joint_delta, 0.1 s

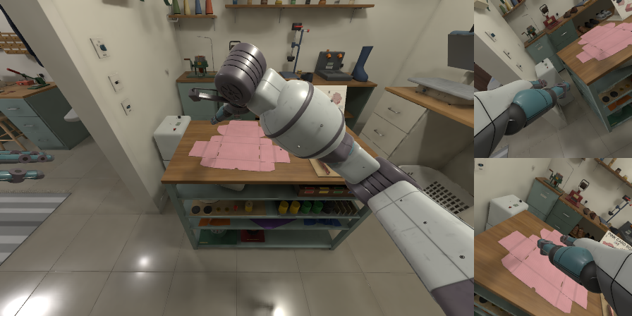R joints 97 23 -52 117 41 -113 64, 692 14 1064, 0 0 -100, 100 0 0, 58, tips 89 108 107, 47 181 115, 8 192 124. L joints 9 58 59 135 76 -99 16, 436 523 1067, 0 0 -100, -100 0 0, 58, tips 91 -105 109, 46 -176 121, 8 -191 124. Torso joints 402. Base. Head 0 40. Camera 233 0 1362, 77 0 -64, 0 -100 0

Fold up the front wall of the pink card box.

R500501501499500501499501t500500500i500500500m500502497 L500502498500500501502501t498497498i500495494m500497496 B500500500
